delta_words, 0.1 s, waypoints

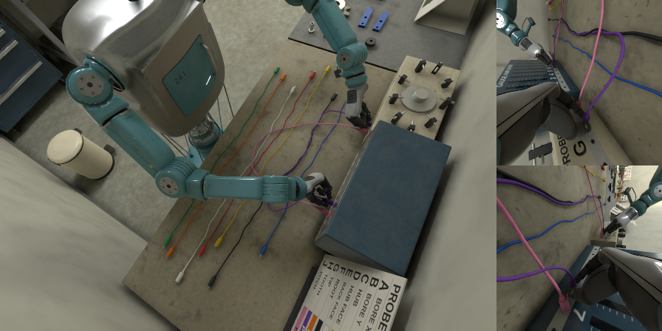R 140 769 191, 55 72 -43, 54 10 84, 5, tips 14 33 124, 16 60 125, 7 45 63. L 300 769 453, 64 73 -25, 47 -11 88, 5, tips 15 -32 124, 17 -59 126, 7 -45 63. Base. Camera 821, -12 92 38, 99 13 0

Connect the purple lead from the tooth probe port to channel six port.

R right 0 open 7t500495500i500506500m500498504 L left 1 away 1 tipaway 0 open 8t500505500i499493499m500500502 B500500500
